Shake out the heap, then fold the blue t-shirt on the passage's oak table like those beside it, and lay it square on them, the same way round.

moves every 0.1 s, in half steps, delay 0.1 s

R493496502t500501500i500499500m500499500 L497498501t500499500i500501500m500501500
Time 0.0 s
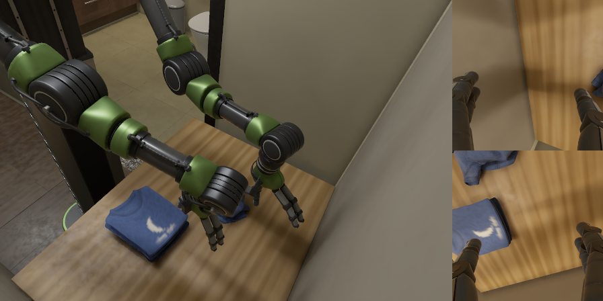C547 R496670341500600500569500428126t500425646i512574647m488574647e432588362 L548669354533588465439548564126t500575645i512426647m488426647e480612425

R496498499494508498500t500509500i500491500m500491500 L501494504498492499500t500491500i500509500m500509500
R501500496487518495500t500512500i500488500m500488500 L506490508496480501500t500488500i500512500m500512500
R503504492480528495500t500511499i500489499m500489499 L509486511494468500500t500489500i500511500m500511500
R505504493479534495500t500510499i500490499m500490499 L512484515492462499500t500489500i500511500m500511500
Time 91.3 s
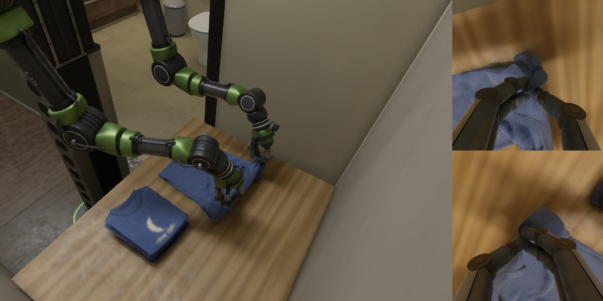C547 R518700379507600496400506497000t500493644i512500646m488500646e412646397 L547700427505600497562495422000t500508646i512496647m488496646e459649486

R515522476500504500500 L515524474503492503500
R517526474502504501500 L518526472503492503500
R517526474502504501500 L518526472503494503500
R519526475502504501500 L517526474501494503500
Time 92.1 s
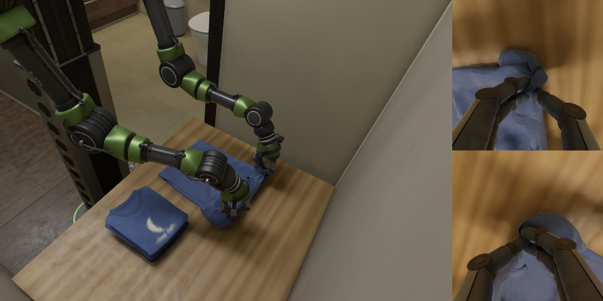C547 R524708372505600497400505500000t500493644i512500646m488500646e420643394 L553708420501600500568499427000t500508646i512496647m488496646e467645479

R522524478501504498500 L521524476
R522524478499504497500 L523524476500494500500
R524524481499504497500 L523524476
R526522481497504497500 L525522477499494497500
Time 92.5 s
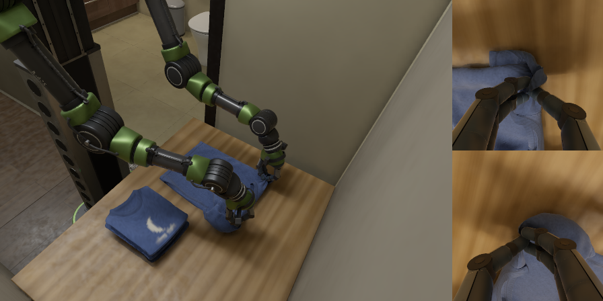C547 R528713368505600497400505503000t500493644i512500646m488500646e426639391 L557713415499600501571501429000t500508646i512496647m488496646e474641474

R527522482499504497500 L525522477
R527520484499504496500 L522522480500494500500
R518514489 L516514484500496500500
R508508494499502497500
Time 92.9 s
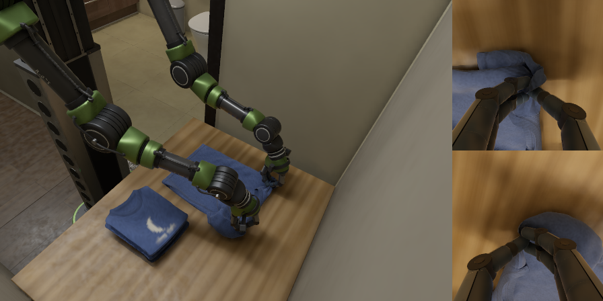C547 R533716365506600496400506505000t500493644i512500646m488500646e431636390 L561717412500600500573500431000t500508646i512496647m488496646e479638471

hold
L497498501
hold
hold
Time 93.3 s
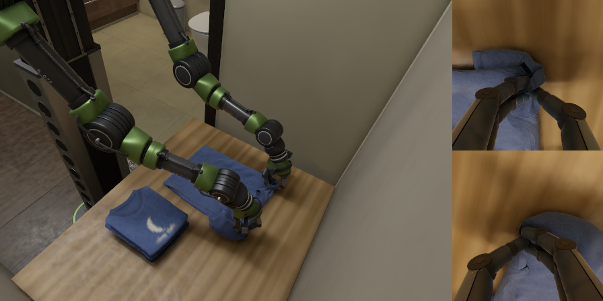C547 R534718364507600496400507506000t500493644i512500646m488500646e433635389 L562718410500600500573500432000t500508646i512496647m488496646e480637469

hold
hold
hold
Rt500530480
Rt500524485i500481488m500482489 Lt500472481i500521487m500519488
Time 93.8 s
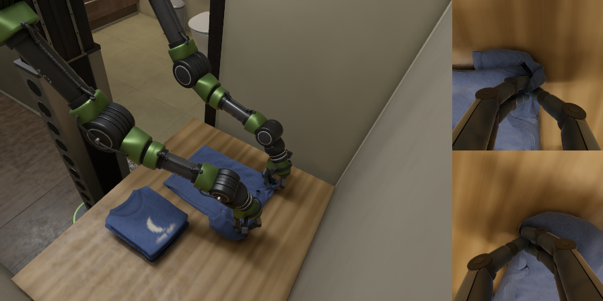C547 R534718364507600496400507506000t500493644i512500646m488500646e433635389 L562718410500600500573500432000t500508646i512496647m488496646e480637469

Rt500505495i500500496m500501496 Lt500492493i500502496m500501496
Rt500486501i500517500m500518500 Lt500512499i500484500m500484500
Rt500481502i500519500m500523501 Lt500518501i500480501m500480501
Rt500479503i500524501m500524502 Lt500520502i500479501m500479502
Rt500490502i500513501m500512501 Lt500510501i500490501m500490501
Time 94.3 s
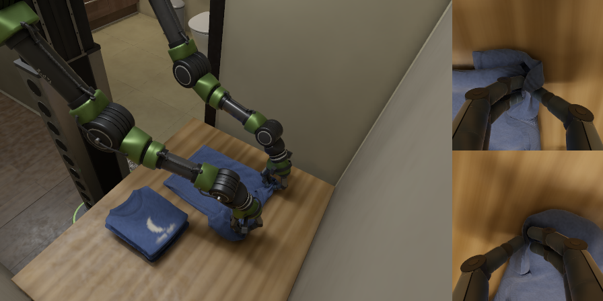C547 R534718364507600496400507506013t500483644i512512646m488514645e433635389 L562718411500600500573500432015t500517645i512485646m488484646e480637469

Rt500498501i500506501m500503501 Lt500502500i500497500m500497500
Rm500499500 Lm500501500
hold
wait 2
R501476498500498500500t500498500i500501500m500501500 L501474498500504500500t500502500i500498500m500498500
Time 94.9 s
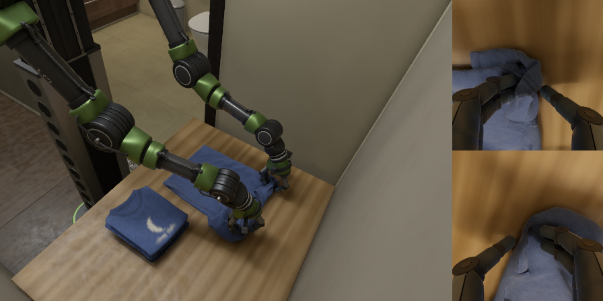C547 R534718364507600496400507506033t500474646i512525647m488525646e433635389 L562718411500600500573500432033t500526645i512475647m488475647e480637469

R501454496500496500500t500490500i500509500m500510500 L504452499500506500500t500510500i500490500m500490500
R502436494500494500500t500484500i500516500m500516500 L504432499500508500500t500516500i500484500m500484500
R499430496499492502500 L504426501500510500500
R499428496499488502500 L502426501498516499500
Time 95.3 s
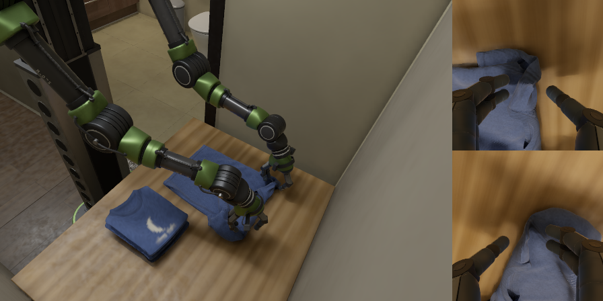C547 R534711363507600496400507503055t500463646i512536647m488536647e432636389 L563711410500600500571500430056t500537646i512464647m488464647e480637470

R497430497499484502500 L501428503500522500500
R495430496501480503500 L499428504500528500500
R495430496499476502500 L497428508500530500500
R493430495499474502500 L495428509500532500500
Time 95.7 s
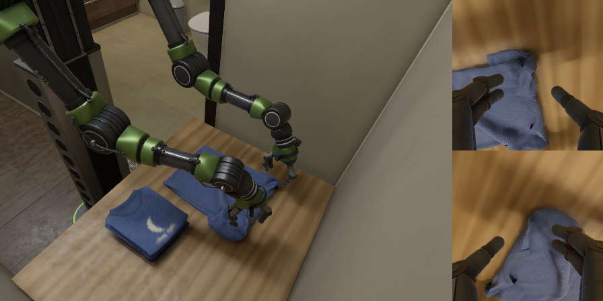C547 R534700363506600496400506494065t500458646i512541647m488540646e430637389 L563699411500600500562500421065t500542645i512459647m488459647e479638471

R491430497499472502500 L492430510500532500500
R489430496501474503500 L492430510500532500500
R487430495501474503500 L490432511500530500500
R485430495501474504500 L488432515500530500500
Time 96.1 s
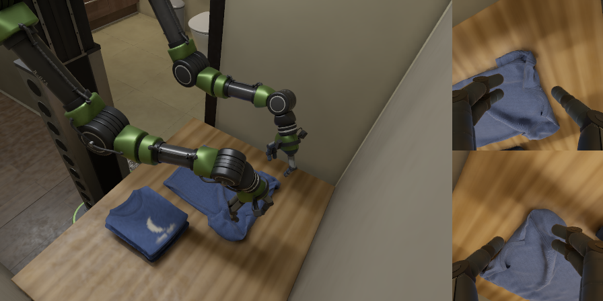C547 R533688362506600497402505479065t500458646i512541647m488541646e430637388 L562688412501600500547500412065t500542645i512459647m488459647e480638473

R482430496499474504500 L486432516500530500500
R482430498499474504500 L483434518500532500500
R481434500499474502500 L483438518500530500500
R484452499 L487454514501522503500
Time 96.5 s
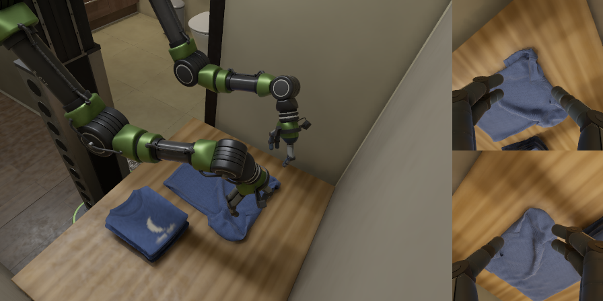C547 R530676362505600497407503463065t500458646i512541647m488541646e431636386 L560676415501600500529499404065t500542645i512459647m488459647e481638474

R490472499
hold
hold
L497498501500500500500
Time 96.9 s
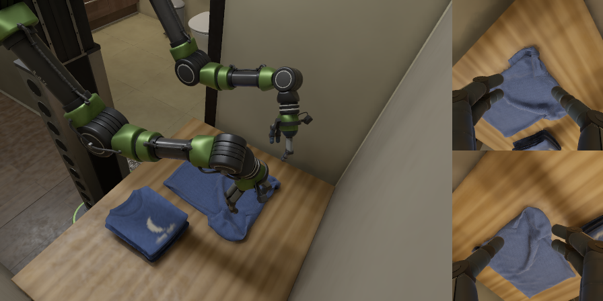C547 R529673361505600497409503460065t500458646i512541647m488541646e431635385 L559673416500600500524500403065t500542645i512459647m488459647e482638474

R497498501500498500500
hold
hold
hold
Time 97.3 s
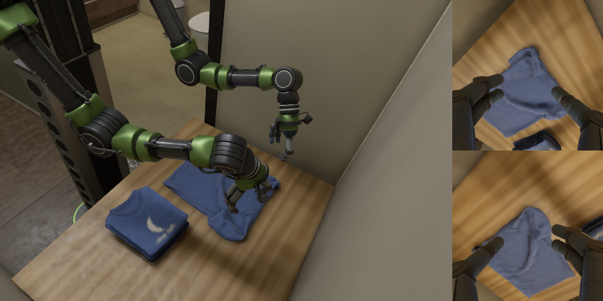C547 R529672361505600497409503459065t500458646i512541647m488541646e431635385 L559673416500600500524500403065t500542645i512459647m488459647e481638474

R497504501 L498504499
R497514501e505512498 L498514499e503514499
R497532501e505530498 L497530501e503530499
R497550501e505544498 L497548501e503546499
R498562499e503550499 L497564501e500552500
